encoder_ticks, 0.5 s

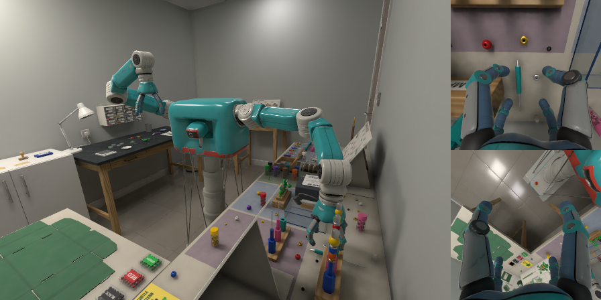R joints 107 36 -50 96 115 -114 2, 349 -61 398, 0 0 -100, 0 100 0, 126, tips 0 -73 123, 72 0 123, 0 72 123, -72 0 123. L joints 42 87 -61 60 -76 71 -152, 393 692 47, 1 -1 -100, -69 -73 0, 72, tips 0 43 123, 43 0 123, 0 -43 123, -43 0 123. Torso joints 425. Base. Camera 983 733 496, -80 -52 -29, -53 85 -5
3268,2460,1480,3143,3354,754,2076,126,0,-73,123,72,0,123,0,72,123,-72,0,123,2529,3041,1358,2736,1178,2856,315,72,0,43,123,43,0,123,0,-43,123,-43,0,123,425,0,0,2048

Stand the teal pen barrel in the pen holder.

3269,2459,1479,3142,3353,754,2076,126,0,-73,123,72,0,123,0,72,123,-72,0,123,2504,3000,1352,2699,1174,2818,300,72,0,43,123,44,0,123,0,-43,123,-43,0,123,425,0,0,2048
